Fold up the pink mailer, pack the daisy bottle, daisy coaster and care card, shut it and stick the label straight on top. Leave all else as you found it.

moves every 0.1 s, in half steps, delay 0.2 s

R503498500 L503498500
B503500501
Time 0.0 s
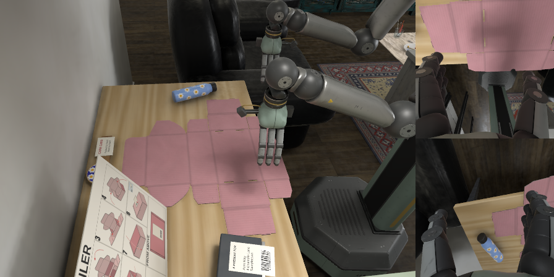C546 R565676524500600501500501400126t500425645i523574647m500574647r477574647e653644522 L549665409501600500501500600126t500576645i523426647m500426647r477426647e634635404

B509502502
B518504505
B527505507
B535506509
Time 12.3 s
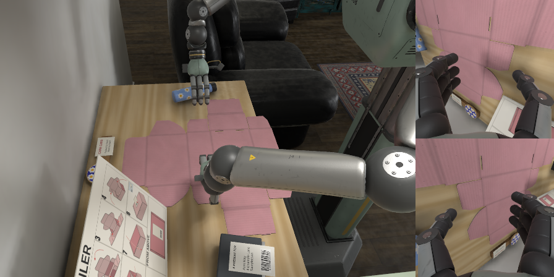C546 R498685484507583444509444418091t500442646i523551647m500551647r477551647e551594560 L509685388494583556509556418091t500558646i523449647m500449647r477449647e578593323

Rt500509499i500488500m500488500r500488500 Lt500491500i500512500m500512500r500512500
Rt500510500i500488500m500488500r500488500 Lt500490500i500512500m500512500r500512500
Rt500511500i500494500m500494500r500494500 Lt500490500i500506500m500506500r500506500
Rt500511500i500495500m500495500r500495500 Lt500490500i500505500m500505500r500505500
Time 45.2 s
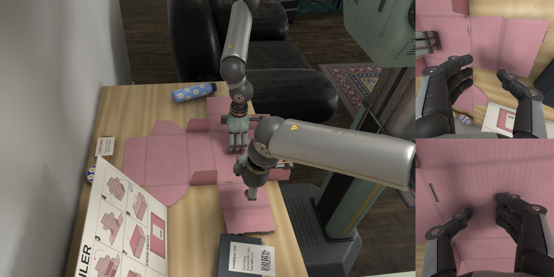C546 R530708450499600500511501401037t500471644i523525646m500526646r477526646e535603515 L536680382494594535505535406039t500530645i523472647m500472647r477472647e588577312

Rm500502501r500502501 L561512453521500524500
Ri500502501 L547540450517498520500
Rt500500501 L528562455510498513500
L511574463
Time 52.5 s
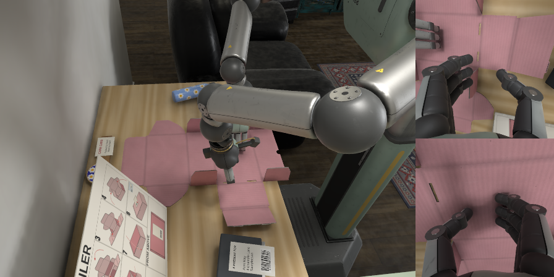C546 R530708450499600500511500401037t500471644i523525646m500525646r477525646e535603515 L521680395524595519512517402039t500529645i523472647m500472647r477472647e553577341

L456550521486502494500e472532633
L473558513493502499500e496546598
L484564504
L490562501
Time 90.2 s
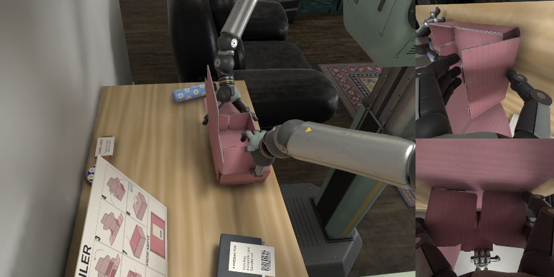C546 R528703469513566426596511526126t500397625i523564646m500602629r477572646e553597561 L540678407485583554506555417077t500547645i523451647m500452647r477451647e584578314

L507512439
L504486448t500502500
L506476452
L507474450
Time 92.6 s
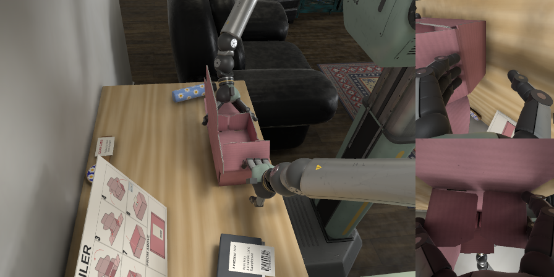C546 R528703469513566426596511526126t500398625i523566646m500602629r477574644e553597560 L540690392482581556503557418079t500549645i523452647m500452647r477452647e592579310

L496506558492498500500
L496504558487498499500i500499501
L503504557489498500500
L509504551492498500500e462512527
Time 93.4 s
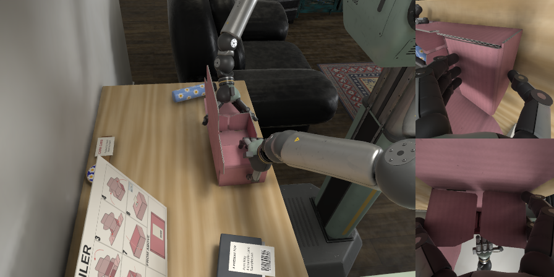C546 R528703469513566426596511526126t500398625i523565646m500602629r477572645e553597561 L540692412481584551504552415079t500549645i523451647m500452647r477452647e578586320

R499512501r500490504
R500510503500500514500r500486504 Li500502500
R501506501499500518500r500487504
R499508501497502517500
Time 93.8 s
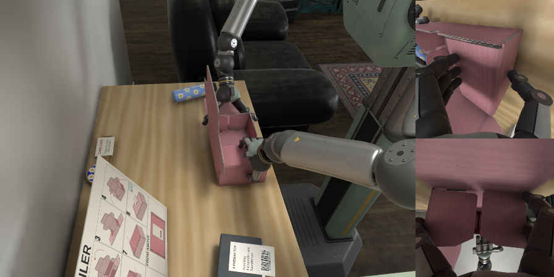C546 R528702469513566426596511526126t500398625i523565646m500602629r477573646e553597561 L540692412482584551504553415079t500549645i523451647m500452647r477452647e578586320

hold
R497512500500500511500
hold
hold
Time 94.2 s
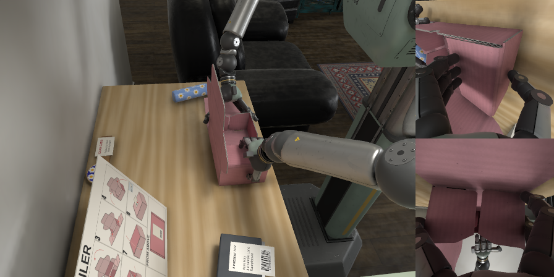C546 R529702469510566426595515526126t500398626i523564646m500602629r477570647e554596562 L540691412482584551504553415079t500549645i523452647m500452647r477452647e578586320

Rr500503500
Rr500502500 Li500502500
Rr500501501
Rr500499501
Rr500497502
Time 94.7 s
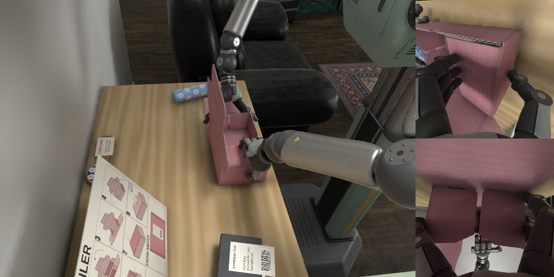C546 R529702469510567426595515526126t500398626i523564646m500602629r477574646e554596562 L540692412482584551504553415079t500549645i523452647m500452647r477452647e578586320

Rr500495503
hold
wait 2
L501508499497500500500t500497500i500501500m500503500r500503500
L503514497497498500500t500494500m500507500r500507500
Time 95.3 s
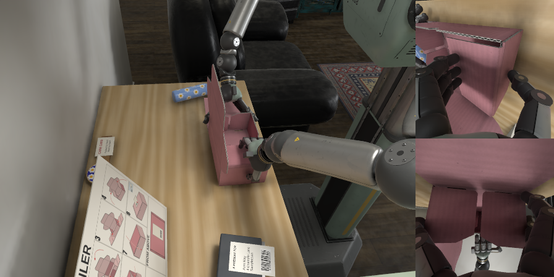C546 R529702469510567426595515526126t500398626i523564646m500602629r477579645e554596562 L540692412482584551504553415079t500549645i523452646m500452647r477452647e578586320

L503514497497498500500t500491500i500501500m500510500r500510500
L501512496494498500500t500490500m500506500r500511500
L500512497t500504500m500499500r500512500
L500512497497500500500t500501500m500501500r500503500
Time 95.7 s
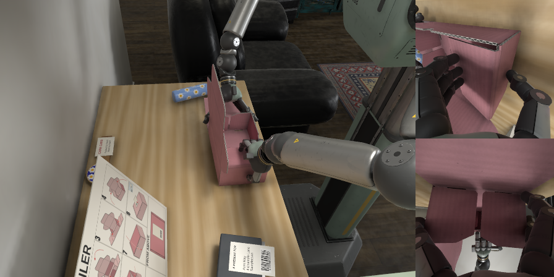C546 R529702469510566426595515526126t500398626i523564646m500602629r477579645e554596562 L540694412481585550505551414071t500545645i523452646m500456647r477457647e578587320

L500512497497500500500t500495499i500504500m500503499
L500512497496500499500t500493499m500503499
L500512497m500503500r500501499
L501512496497498500500t500495499i500504500m500504500r500504499
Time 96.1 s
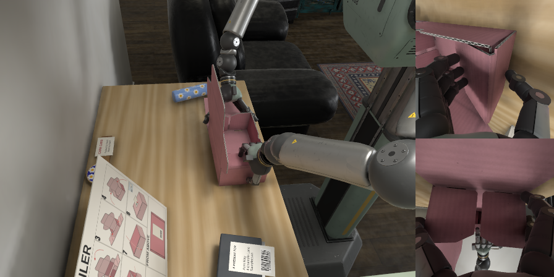C546 R529702469510566426595515526126t500398626i523564646m500602629r477579645e554596562 L540696411481586547505549413068t500544645i523453646m500458647r477463647e577588321

L501512496496498499500t500495500i500504500m500505500r500504500
L500512497496500499500i500504500r500504500
L500512497497500500500t500496500i500504500m500504500r500504500
L501512496497500500500t500496500i500504500m500504500r500505500
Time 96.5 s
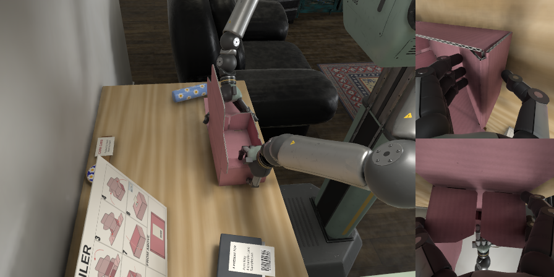C546 R529702469510566426595515526126t500398626i523564646m500602629r477579645e554596562 L540699410481587545506547412059t500538644i523457646m500461646r477464646e576589322

L501510496494500500500t500496500i500504500m500505500r500505500
L500510497t500495500i500504500m500505500r500505500
L500508497496498499500t500494499i500504500m500505500r500506500
L501508496496498499500t500493499i500505500m500506500r500506500
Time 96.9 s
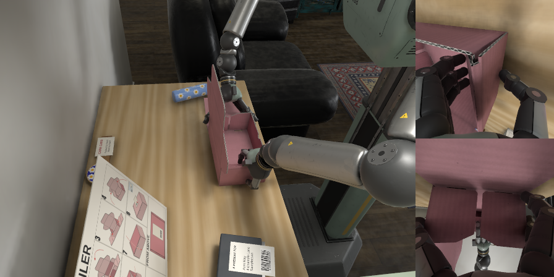C546 R529702469510567426595515526126t500398626i523564646m500602629r477578645e554596562 L540701409482589542506544410050t500533644i523462646m500465646r477468646e575590323

L500506494496500499500t500492499i500505500m500506500r500507500
L501506496494500500500t500492498i500506499m500506499r500507499
L500506497t500492498i500506499m500507499r500508499
L501506496496500499500t500492498i500506499m500507499r500508498
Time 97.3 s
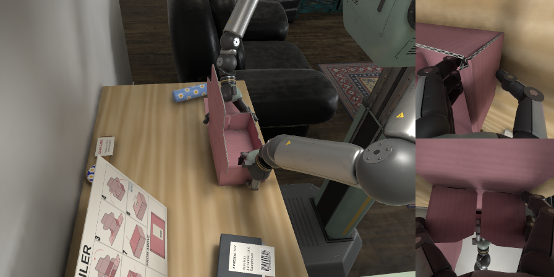C546 R529702469510566426595515526126t500398626i523564646m500602629r477578645e554596562 L540703408482590539507541409038t500527644i523467646m500470646r477472646e574591324

L501506496496498499500t500492499i500505500m500506500r500508499
L501506496494498500500t500492499i500505500m500507500r500508499
L501506496t500492498i500505499m500507499r500509498
L501506496496500499500t500491497i500506499m500509498r500510498
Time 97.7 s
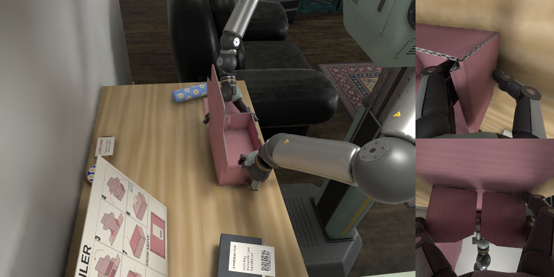C546 R529702469510566426595515526126t500398626i523564646m500602629r477578645e554596562 L540704408482591536507538408027t500521642i523473645m500475646r477477646e573591325

L501506496t500490497i500506499m500509498r500511498
Lt500490497
Lt500490497i500505499m500508498r500510498
Lt500489496i500505499m500508498r500510497
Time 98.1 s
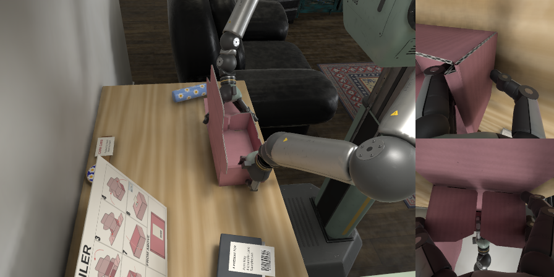C546 R528702469510566426595515526126t500398626i523564646m500602629r477578645e554596562 L540705407482593534508535407019t500517642i523478645m500480645r477481645e572591326

Lr500510498
Lt500492498i500502500m500506499r500508498
Lt500494499i500500501m500504500r500506499
Lt500497500i500498501m500502500r500504499
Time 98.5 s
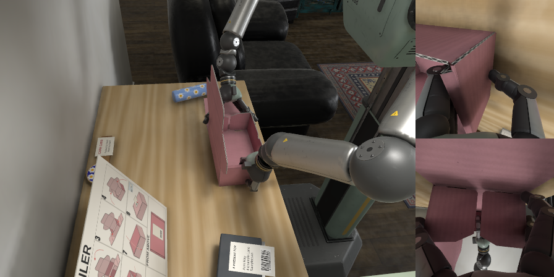C546 R528702469510566426595515526126t500398626i523564646m500602629r477578645e554596562 L540705407482593533508535407013t500514642i523482645m500483645r477484645e572591326

L500504500t500493498i500501500m500504499r500506498
L501508496t500485493i500506498m500509497r500511496
L501512493t500484493i500508498r500512496e497500503
L501516496t500484493i500508498m500511497r500513496
L503520497t500486494
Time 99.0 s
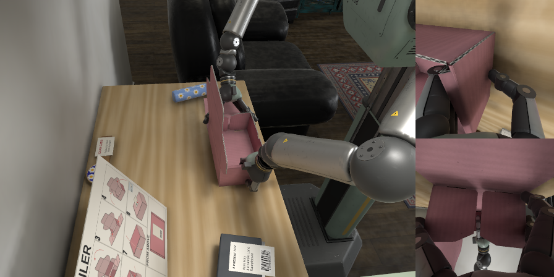C546 R528702469510566426595515526126t500398626i523564646m500602629r477578646e554596562 L540706406482593533507535407011t500513642i523482645m500484645r477485646e573592326

L503524497t500485494
R497512500 L503528497t500486494m500506498
L503534497t500487494i500504499r500507497
L503536497
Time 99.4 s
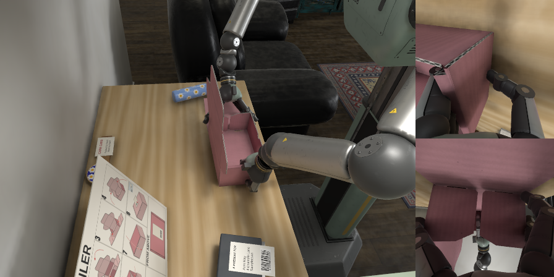C546 R529702469509566426595515526126t500398626i523564646m500602629r477578646e554596562 L540706406482593532508534406004t500511641i523485644m500488644r477489645e572591327

Lt500489496m500505498r500507498
R497512500 Lt500488496i500505499m500506498r500508497
hold
hold
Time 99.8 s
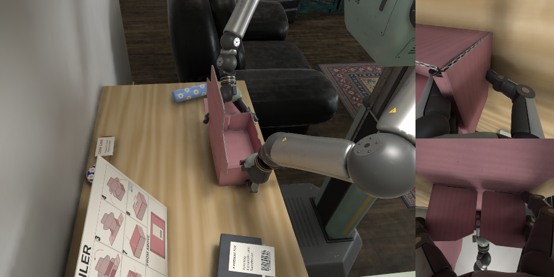C546 R529702469509566426595515526126t500398626i523564646m500602629r477578646e554596562 L540707406483594531509533406004t500509639i523485644m500488644r477488645e571592327

R496494516t500501501i500497501r500499500 L503522500503500500500t500493498i500503500m500504499r500505499
R499474533t500501500i500499500r500499500 L503512500500500500500t500499500i500501500m500501500r500501500
R514456551t500499499i500503499r500502499 L503502503500502500500t500501500i500499500m500499500r500500499
R535444566t500498498i500507499r500506497 L504492504499500501500i500498500r500500499
R538434572i500509500r500507496 L503488506497498500500t500502500i500498500r500500499
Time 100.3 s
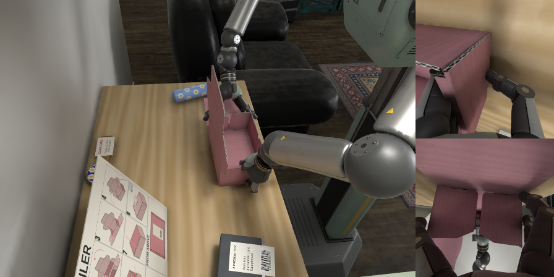C546 R528700473508567426595517526126t500399626i523562647m500602629r477576646e556594565 L540707405483594529509531405004t500509639i523485644m500487645r477487646e571592328

R527434564t500501500r500508494 L504486507496500496500i500498500m500499500r500499500
R514458537t500501501i500509498r500508493 L504488504497500497500t500504500i500495500m500496500r500496500
R504488510t500502502i500510496m500499500r500510492 Lt500513503i500490502m500488501r500487501
Rt500503503i500512494m500498501 Lt500519504i500486502m500486501r500485501
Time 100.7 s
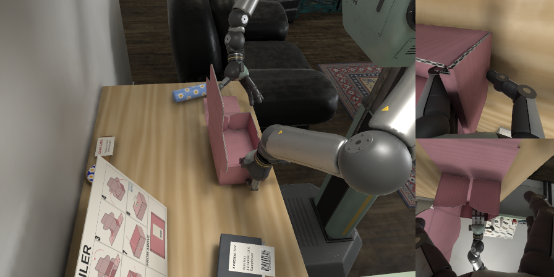C546 R535686488506567426595520526126t500397625i523571646m500602629r477582643e568582579 L540705406485595526510527404008t500512640i523483644m500486645r477486645e569591329

Ri500512493m500497502 Lt500520504i500484502m500485501r500484501
Rt500503503i500512492m500497502 Lt500518503i500485501m500486501r500486501
Rt500503503i500509493m500497502 Lt500516502i500486501m500486501r500487501
R504500501t500503503m500497502 L504500499t500511501i500491500r500491500
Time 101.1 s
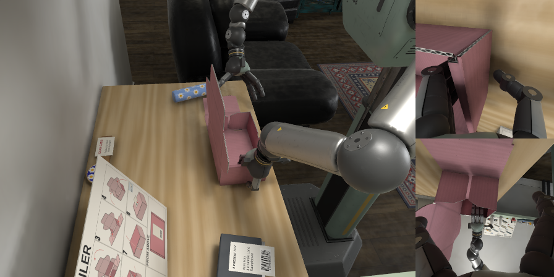C546 R535685489507567426595520526126t500400627i523583641m500600630r477591635e569581580 L540704406485595525510527404036t500526643i523470646m500473646r477472646e569591329

R503500503t500504503i500503498m500497502 L506500497i500496500
Rt500504503m500496502 Li500500499
Rm500496502 Lt500502500i500501500
Rm500496502 Li500501500
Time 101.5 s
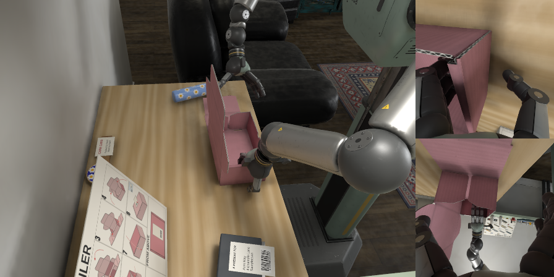C546 R535685489507567426595520526126t500403630i523591635m500597632r477592635e569581580 L541704406485595525510527404063t500541645i523458647m500460647r477460647e569591329

hold
R500496503501506493500t500503502i500497502m500497502r500496503 L501500501496500499500
R494490511506518480500t500506505i500493505m500494504r500493506 L501500507492500497500
R489484517510528470500t500509507i500490507m500491506r500490507 L501500510487500496500
R489482520510530467500t500511508i500489508m500489508r500488508e501486504 L501500510484498496500
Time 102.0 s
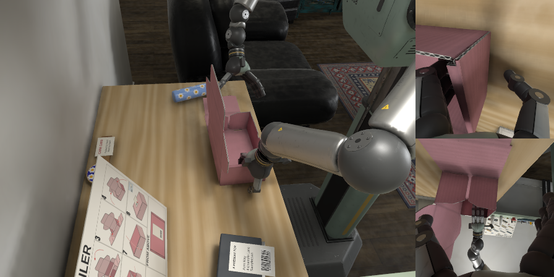C546 R535684490507567426595517524126t500406632i523592635m500592635r477591635e569581580 L541705406485596524511526404065t500542645i523459647m500459647r477459647e568591329

R489482520510530467500t500512508i500488507m500489507r500488507e501484504 L501500510484498496500
R487484518508530469500t500512507i500488506m500489507r500487505e500488503 L501502510487498496500
R490484518508532469500t500512505i500488504m500489505r500488503 L501502510487498496500
R489486520510532470500t500511503i500490502m500489503r500489501 L503500508484500496500e466500548
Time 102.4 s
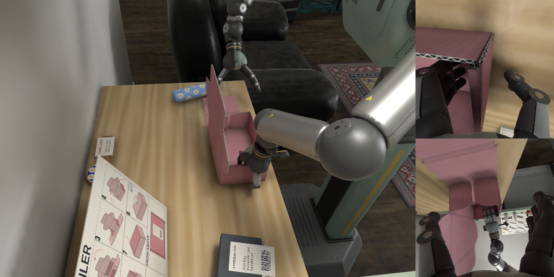C546 R532681494507570429600493503126t500416640i523580643m500582642r477579644e571578582 L541705409488598514512516402065t500542645i523459647m500459647r477459646e562591337

R487488521511532469500i500490500m500489501r500491500 L503498508484500496500e468498550
R489492523510532470500i500490500m500489500r500490500 L501500510486498494500
R490496524510532470500t500503500i500490500m500490500r500490500 L501504507489498497500
R490500524510532470500t500506500i500490500m500490500r500489500 L503508503
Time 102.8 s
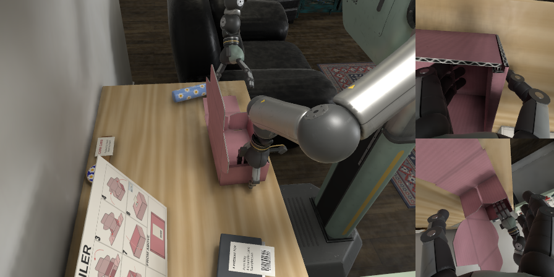C546 R529678499507574433593471477121t500429645i523566647m500568647r477565647e571576583 L541705411492600504513505401065t500542645i523459647m500459647r477459646e555592346

R492504523510534470500t500509500i500489500m500489500r500489500 L503512500
R496508521511534472500t500511500i500489500m500489500r500489500 L501512499
R494512520510534473500t500510500i500488500m500489500r500488500 L503512497
R494514520510534473500t500510500i500488500m500489500r500488500 L503512497
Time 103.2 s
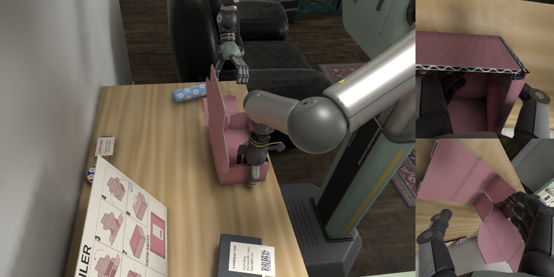C546 R527678504507577436575453453103t500434646i523554647m500555647r477552647e572575583 L541707412493600499514500401065t500542645i523459647m500459647r477459646e553594351

R497516520510534473500t500510499i500488500m500489500r500488500 L503516497
R497518520510534473500t500510499i500488500m500489500r500488500 L503520497
R496520516511534475500t500511500i500488500m500489500r500489500 L503522494497500500500
R494522514511536475500t500511500i500495500m500489500r500495500 Li500497502
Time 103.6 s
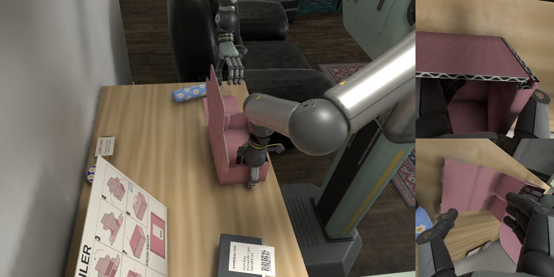C546 R525682509507580440549444432079t500445646i523540647m500542647r477539647e571576582 L541708412493600500514501401065t500542645i523460645m500460647r477459646e553594351

R496522513508532477500t500511500i500495500m500495500r500496500 Li500497503
R496524510507522484500t500510500i500497500m500495500 Li500496503m500498501
R497524506503512492500t500511500 Lm500497501
R497526503t500504500i500499500m500498500 Li500495504
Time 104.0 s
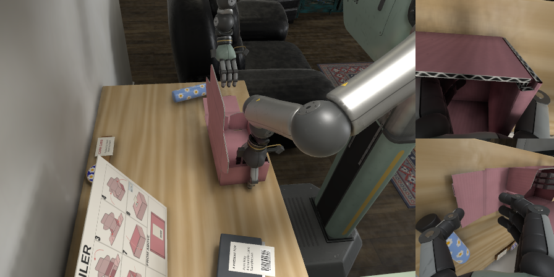C546 R524687513508582444518443420056t500457645i523531647m500531647r477530647e570578581 L541709413494600502514503401064t500542645i523461645m500460646r477459646e554595350

R496526501t500506499i500496499m500495499r500496499
R497526503501500501500t500502500i500499500m500499500r500499500 Li500495504
R499524501t500505500 Li500494504m500497501
R500524500t500505500i500498500m500499500r500499500e487508490
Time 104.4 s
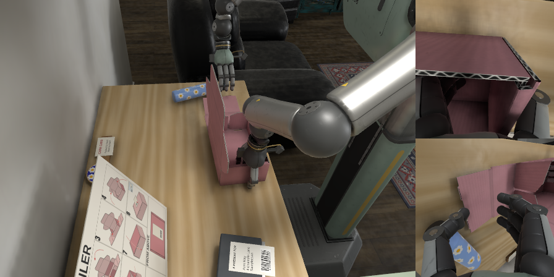C546 R523692514508583444512444418046t500465645i523529647m500528647r477528647e568581579 L541709412494600502514503401064t500542645i523461645m500460646r477459646e554594350

R501524499t500511498i500495499m500495499r500495499 Li500493504
R500522497t500502500i500501500m500501500r500501500 Li500492503
R500516497 Lm500499500
R501506499 Li500491503m500500499
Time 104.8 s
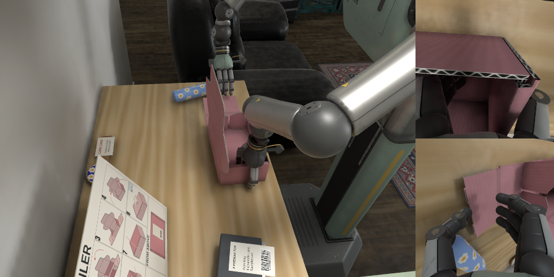C546 R523699515508583445512444418037t500471645i523526646m500526647r477526646e566584577 L541708412494600503514503401067t500542645i523461646m500458647r477459646e554594350

Rm500502500 Lm500501499
Li500490503
Lm500501500
hold
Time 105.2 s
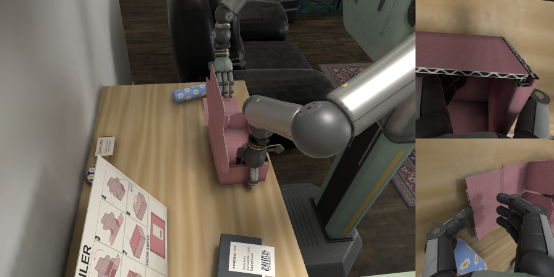C546 R523701515508583445512444418039t500471645i523528647m500527647r477527647e565585576 L541708412495600503514503401067t500542645i523461646m500458647r477459646e554594350

Li500489503
R497498497
Li500488503
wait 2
R501500496 Li500487503
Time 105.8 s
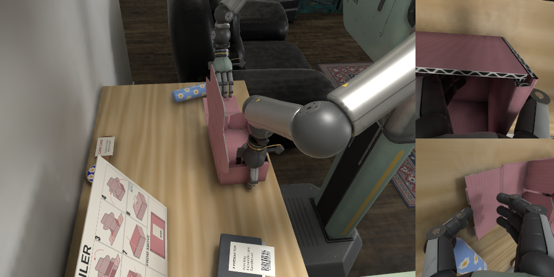C546 R522701515507583445512444418039t500471645i523528647m500528647r477528647e565585576 L541708412495600503513503401066t500542645i523461646m500459647r477459646e554594349

R503500492500498500500
R503500486
R504502482
R506502483 Li500486502
hold
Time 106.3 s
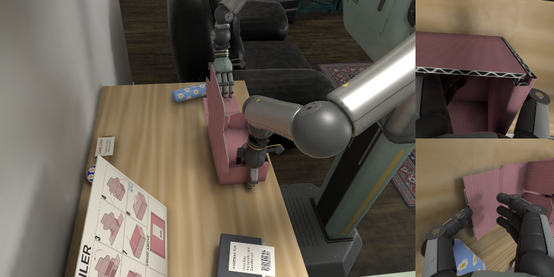C546 R523701514508583445512444418041t500469645i523528647m500528647r477528647e564585576 L541708412495600503513503401066t500542645i523460646m500459647r477459646e554594349

Rt500504499
R501498493t500506499 Li500485502
hold
R501494487t500507499
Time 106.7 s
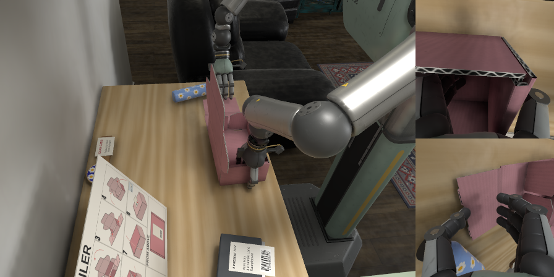C546 R523702513508583445512445418044t500466645i523528647m500528647r477528647e564586576 L541708412495600503513503401066t500542645i523460646m500459647r477459646e554594349

R503488483t500508499 Li500485502
R504476479
R504468476t500510498
R504466470t500512498 Li500484502
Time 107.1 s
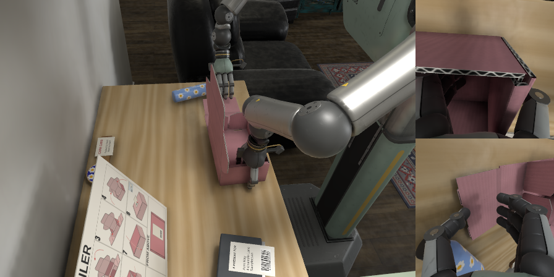C546 R523700512508584446512445417045t500466645i523528647m500528647r477528647e564585576 L541708412495600502513503401066t500542645i523460646m500459647r477459646e554594349

R506464466t500513498
R507466459t500514498
R508470455t500515497 Li500483502
R508476449t500516497
